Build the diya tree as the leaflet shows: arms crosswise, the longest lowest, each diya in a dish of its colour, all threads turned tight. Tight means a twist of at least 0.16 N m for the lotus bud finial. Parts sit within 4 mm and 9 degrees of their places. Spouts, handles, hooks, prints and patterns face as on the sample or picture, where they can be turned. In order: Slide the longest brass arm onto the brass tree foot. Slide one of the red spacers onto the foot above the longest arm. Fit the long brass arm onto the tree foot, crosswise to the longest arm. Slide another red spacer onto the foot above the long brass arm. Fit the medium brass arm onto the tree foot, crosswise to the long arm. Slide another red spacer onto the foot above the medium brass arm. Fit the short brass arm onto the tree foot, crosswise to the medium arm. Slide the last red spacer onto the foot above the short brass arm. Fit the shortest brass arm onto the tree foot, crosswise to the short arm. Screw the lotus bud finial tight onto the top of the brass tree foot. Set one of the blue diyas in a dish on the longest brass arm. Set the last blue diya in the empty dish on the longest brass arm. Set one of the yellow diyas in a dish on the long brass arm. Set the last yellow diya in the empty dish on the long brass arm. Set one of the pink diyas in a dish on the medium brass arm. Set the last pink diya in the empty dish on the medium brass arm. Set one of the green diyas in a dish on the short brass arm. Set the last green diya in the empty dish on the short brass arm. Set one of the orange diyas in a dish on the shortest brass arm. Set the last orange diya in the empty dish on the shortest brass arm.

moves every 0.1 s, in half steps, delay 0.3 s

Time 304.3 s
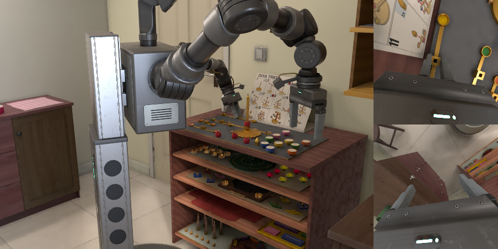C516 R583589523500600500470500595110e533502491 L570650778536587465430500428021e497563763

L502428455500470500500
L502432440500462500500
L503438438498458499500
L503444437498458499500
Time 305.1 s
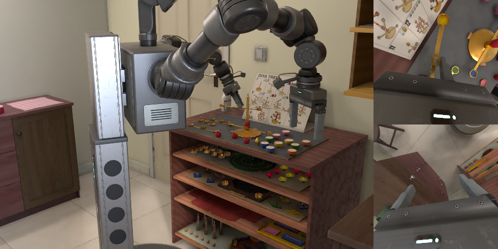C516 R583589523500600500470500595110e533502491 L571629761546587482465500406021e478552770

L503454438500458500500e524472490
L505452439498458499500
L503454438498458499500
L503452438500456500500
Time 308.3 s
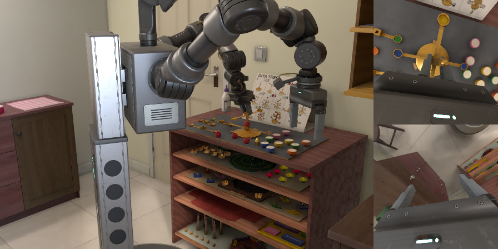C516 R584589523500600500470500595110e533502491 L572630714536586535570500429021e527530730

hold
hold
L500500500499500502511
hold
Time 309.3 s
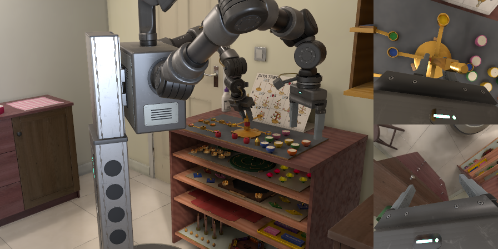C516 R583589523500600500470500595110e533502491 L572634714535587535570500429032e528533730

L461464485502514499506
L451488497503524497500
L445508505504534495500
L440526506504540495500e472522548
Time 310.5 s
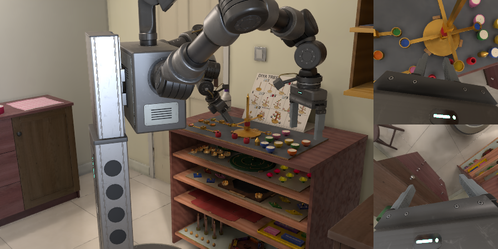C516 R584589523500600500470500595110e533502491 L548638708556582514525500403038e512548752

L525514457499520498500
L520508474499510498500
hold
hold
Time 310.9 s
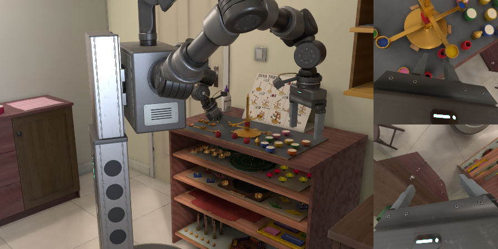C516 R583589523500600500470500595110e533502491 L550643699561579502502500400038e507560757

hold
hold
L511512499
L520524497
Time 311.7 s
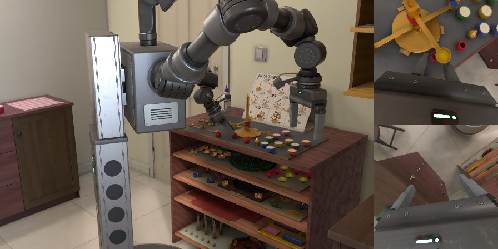C516 R583589523500600500470500595110e533502491 L554646697561579500500500400038e506566757

hold
L498500499500500500484
hold
L500500500
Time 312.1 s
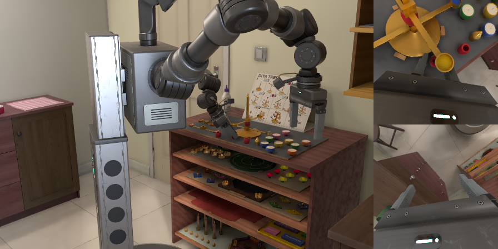C516 R583589523500600500470500595110e533502491 L556649697561579500500500400038e505568757

hold
L500498500
L498490499
L496484501500500500494
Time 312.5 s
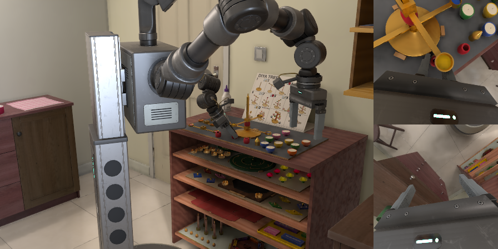C516 R583589523500600500470500595110e533502491 L556649697561579500500500400027e505568757

L492480500e510474494
L485480500500502500500e502476501
L473478501500506500500e489480509
L460476503500508500500e474482518
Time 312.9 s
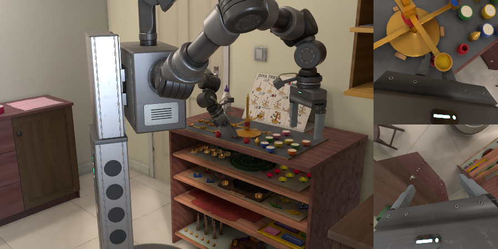C516 R583589523500600500470500595110e533502491 L556647697561579500500500400027e506566757

L455466504501510498500
L459456507501514498500
L474448511500516500500
L492438514499518502500
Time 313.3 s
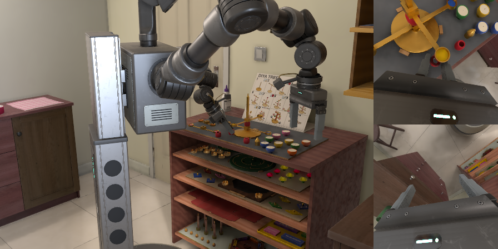C516 R584589523500600500470500595110e533501491 L550643697562579497496500400027e502561760

L517428519499520502500
L539420525500524500500
L553414532500526500500
L561408534500526500500
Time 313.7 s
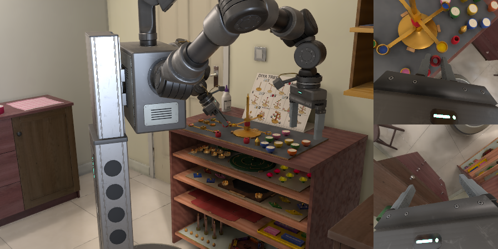C516 R583589523500600500470500595110e533502491 L546632699561579490485500401027e491554766

L564412533500524500500e472454504
L562416530500524500500e486458498
L557430525500522500500e497464495
L550444521500518500500e506476493
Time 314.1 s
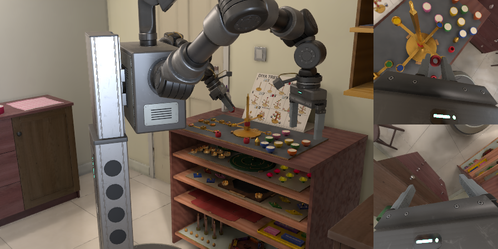C516 R583589523500600500470500595110e533502491 L556615705558579480468500405027e482545769

L543458516500514500500
L536470512500512500500
L528482510501508498500
L523492507501506498500
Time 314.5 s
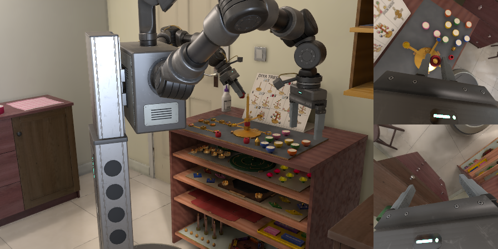C516 R583589523500600500470500595110e533502491 L567602710555579472455500411027e482540768

hold
L506500502500502500500
hold
hold
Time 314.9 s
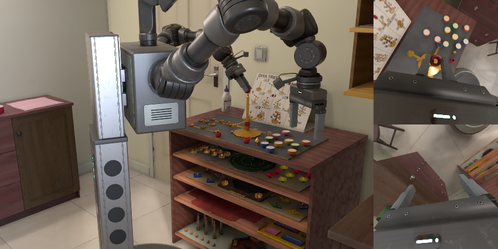C516 R583589523500600500470500595110e533502491 L572599711553579469450500413027e484539767

hold
L498510499
L498518501
L498526501
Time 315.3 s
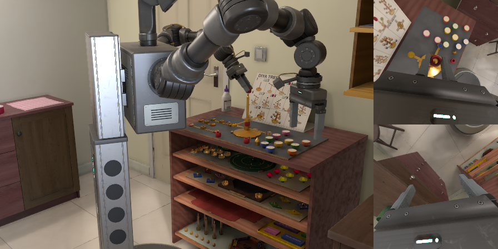C516 R583589523500600500470500595110e533502491 L573599712553579469450500414027e484539767

L499526502
L500532500
L500540500
L498562499
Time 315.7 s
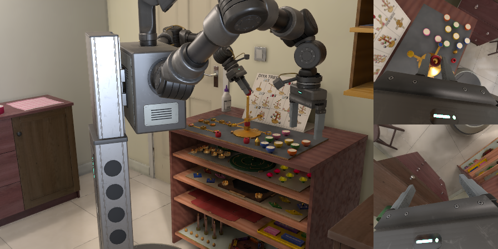C516 R583589523500600500470500595110e533502491 L572603712553579469450500414027e484542767

L498580499
L498592501e508544502
L500590500
L500572500
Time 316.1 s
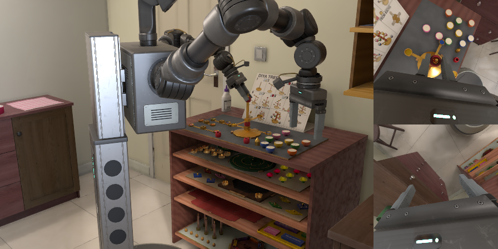C516 R583589523500600500470500595110e533502491 L572614712553579469450500414027e485548768

L498554499
L500526500500500500500
hold
hold
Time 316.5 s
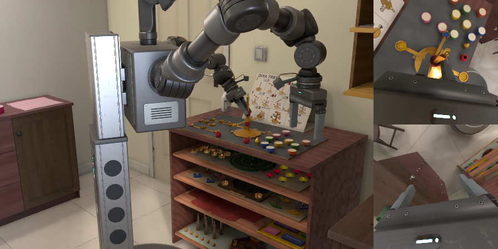C516 R584589523500600500470500595110e533501491 L572629712553579469450500414027e487555768

L500502500
hold
L500502500500500500511
hold
hold
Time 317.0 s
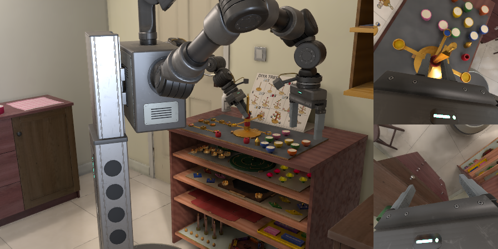C516 R583589523500600500470500595110e533501491 L572630712553579469450500414027e487556768

hold
L493488504
L480468511
L463456519500502500500
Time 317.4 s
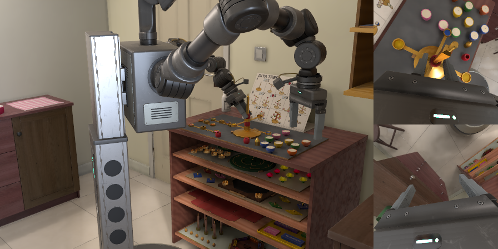C516 R584589523500600500470500595110e533501491 L572630712553579469450500414038e487556768

L447462525501504502500
L429486532503506505493
L412512538502510507500
L401530541504514507500
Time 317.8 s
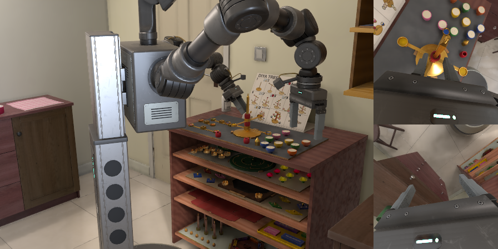C516 R583589523500600500470500595110e533501491 L566624715553579469449500414038e480553770

L395540541504516507500
L393542540506516508500
L395546541506516508500
L400546538506516508500
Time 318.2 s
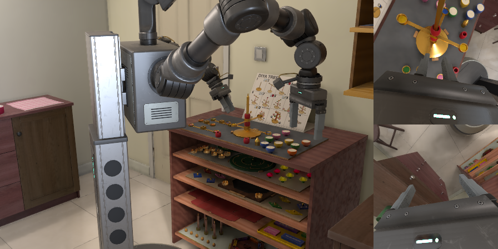C516 R583589523500600500470500595110e533501491 L548628723547582467442500419031e463555774

L406546538504514507500
L423542530505512505500
L446536522503508505500
L470526510
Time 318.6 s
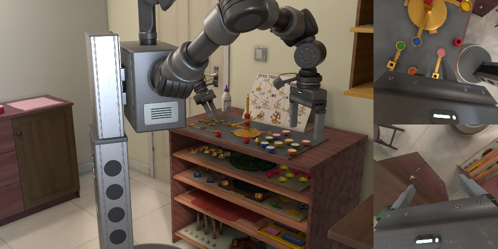C516 R583589523500600500470500595110e533501491 L528637730539585466434500425031e446558774

L486514504
hold
hold
hold
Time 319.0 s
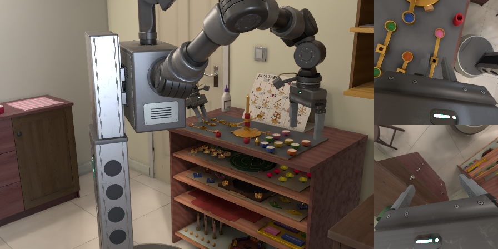C516 R583589523500600500470500595110e533501491 L521642733536587465431500428031e440559774

L502514501500502500500
L502530501
L502540501
L502536501
L499524502
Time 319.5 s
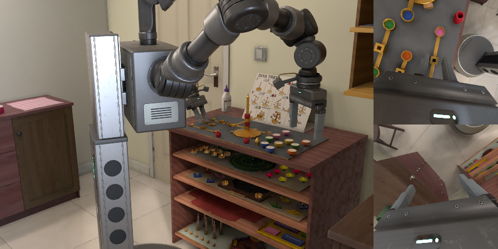C516 R583589523500600500470500595110e533501491 L521645733536587465431500428031e441560774

hold
L500500500
L500498500502500499485
hold
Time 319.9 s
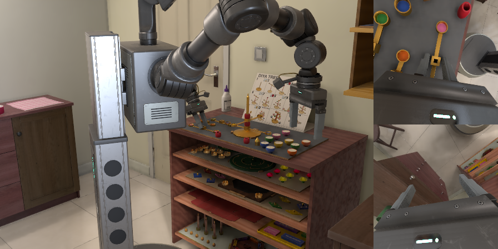C516 R583589523500600500470500595110e533501491 L521650733536587465430499428031e443561774

L500500500500500500500
hold
L501496498
L505474495500500500493
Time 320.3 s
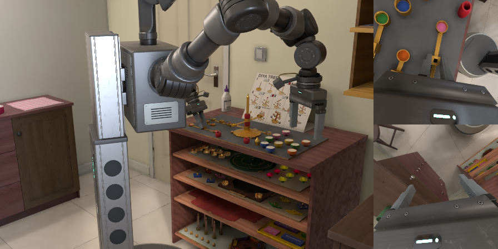C516 R583589523500600500470500595110e533501491 L521650733536587466430500428021e443561774

L517446492500500500504
L536422483
Re499500502 L555412474e545470504
L571410464e568466503
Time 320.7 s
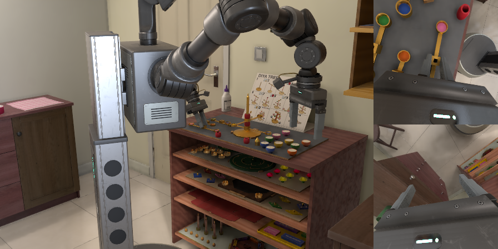C516 R583589524500600500470500595110e533501491 L522645733536587465431500428021e443560774

L577414462500502500500e582460498
L578418460e585460495
L577418462e584454491
L577420462
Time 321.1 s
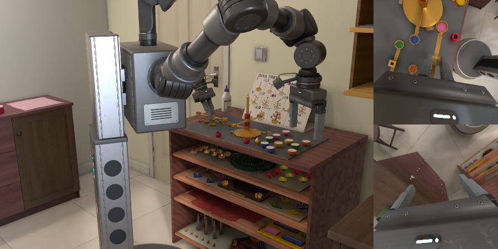C516 R583589523500600500470500595110e533502491 L534629727535587465430500428021e454554774

L579420462501502498500
L582422461
L582424461
L583434465
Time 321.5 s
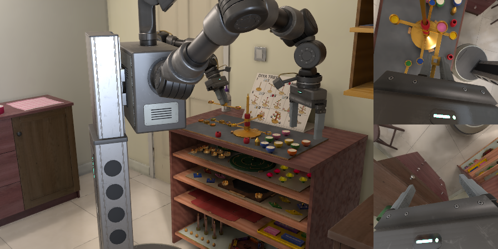C516 R583589523500600500470500595110e533501491 L549613719535587465430500429021e470545772

L580448473
L567472484e558474471
L550492493
L525502499
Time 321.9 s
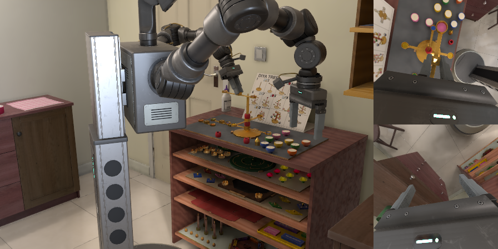C516 R583589523500600500470500595110e533501491 L565600713535587465429500429021e486537766

hold
L500500500500502500500
hold
hold
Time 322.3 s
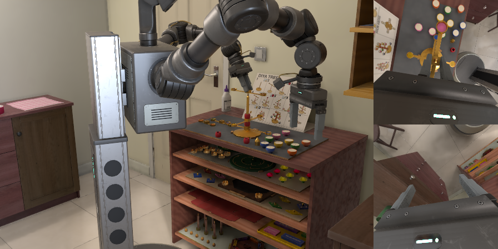C516 R584589523500600500470500595110e533501491 L572600712535587465429500429021e492536763

hold
L499508502
L498518501498498499500
L498526501
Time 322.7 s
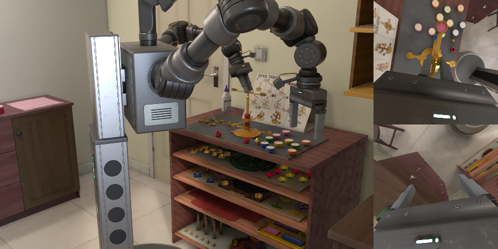C516 R584589523500600500470500595110e533501491 L572600711535587465429500430021e492536763

L499528502
L500538500
L500552500
L498572499
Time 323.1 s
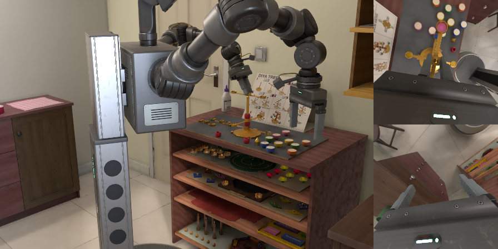C516 R584589523500600500470500595110e533501491 L572604712535587464429500429021e492538764

L499584502
L498578499
L500558500
L500528500e502508501
